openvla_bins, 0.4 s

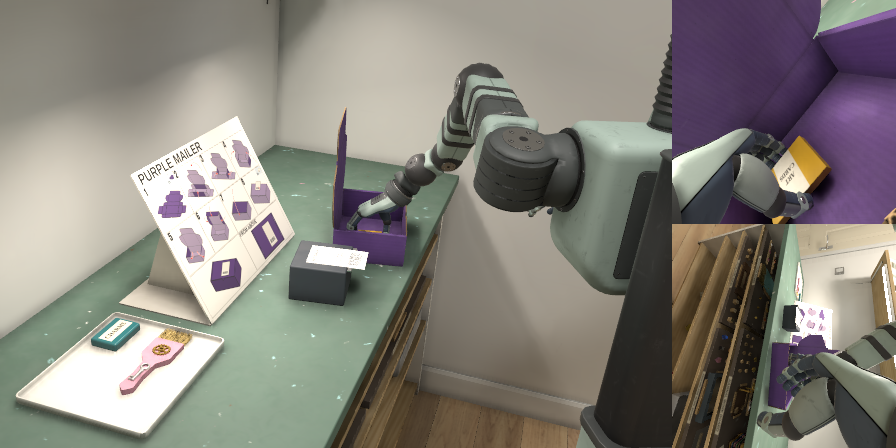R 443 -28 1505, -34 49 80, -91 3 -41, 39, tips 13 13 104, 18 65 105, 4 65 105, -11 66 102. L 76 31 1584, -7 91 40, 99 9 -4, 49, tips 12 -8 105, 18 -70 105, 3 -70 105, -10 -71 102. Base. Camera 699, 7 -91 -41

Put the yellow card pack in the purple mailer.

128 128 128 128 128 128 126 128 128 128 128 128 128 128 128 128 128 128 128 128 136 131 128 128 128 109 127 139 132 128 121 130 127 125 128 128 127 128 128 128 128
